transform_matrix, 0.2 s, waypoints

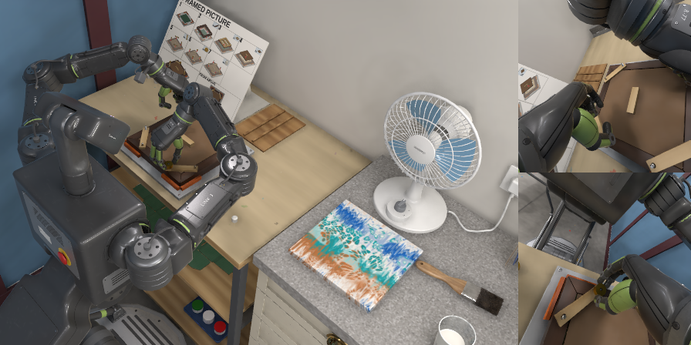R 354 118 64, -1 1 -100, -98 22 1, 20, tips 16 27 125, 24 62 126, 6 61 126, -10 40 66, -22 39 60. L 490 241 116, 0 0 -100, -68 73 0, 17, tips 16 -24 107, 17 -70 108, 6 -43 74, -10 -40 66, -21 -39 60. Base. Camera -358 -825 1191, 55 46 -70, 70 -71 8
right matrix: -0.221 -0.975 -0.007 0.354 -0.975 0.221 0.005 0.118 -0.003 0.008 -1.000 0.064; gripper: 0.020; thumb: 0.016 0.027 0.125; index: 0.024 0.062 0.126; middle: 0.006 0.061 0.126; ring: -0.010 0.040 0.066; little: -0.022 0.039 0.060
left matrix: -0.732 -0.681 0.000 0.490 -0.681 0.732 -0.001 0.241 0.001 -0.001 -1.000 0.116; gripper: 0.017; thumb: 0.016 -0.024 0.107; index: 0.017 -0.070 0.108; middle: 0.006 -0.043 0.074; ring: -0.010 -0.040 0.066; little: -0.021 -0.039 0.060
base: 0.000 0.000 0.000

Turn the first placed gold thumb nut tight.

right matrix: -0.405 -0.914 0.002 0.355 -0.914 0.405 0.002 0.118 -0.003 -0.001 -1.000 0.064; gripper: 0.004; thumb: 0.016 0.040 0.122; index: 0.023 0.055 0.124; middle: 0.006 0.057 0.124; ring: -0.010 0.040 0.065; little: -0.021 0.039 0.059
left matrix: -0.732 -0.681 0.000 0.490 -0.681 0.732 0.000 0.241 0.000 0.000 -1.000 0.115; gripper: 0.018; index: 0.017 -0.070 0.107; middle: 0.006 -0.044 0.074
